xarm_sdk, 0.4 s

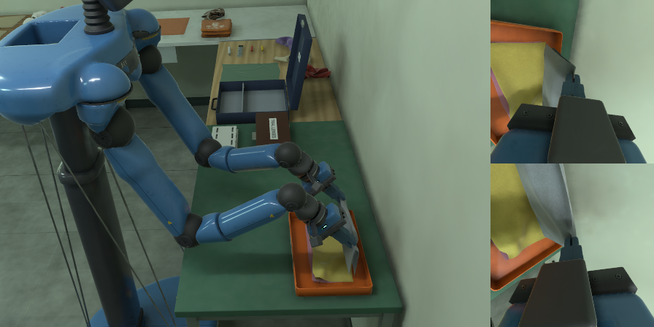R 682 -286 144, 71 0 -70, 70 0 71, 2. L 683 -92 145, 70 0 -71, 71 0 70, 2. Base. Camera 453 -1263 1070, -4 83 -56, 100 1 -5
right.set_servo_cartesian([682.5, -286.2, 144.3, 134.7, 0.1, 90.1])
right.set_gripper_position(18)
left.set_servo_cartesian([683.1, -92.3, 144.7, 135.2, 0.1, 90.2])
left.set_gripper_position(20)
base.move(0.0, 0.0, 0.0)

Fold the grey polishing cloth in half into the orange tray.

right.set_servo_cartesian([682.1, -286.0, 142.2, 134.6, 0.1, 90.1])
right.set_gripper_position(31)
left.set_servo_cartesian([682.0, -91.9, 142.3, 135.2, 0.0, 90.2])
left.set_gripper_position(31)
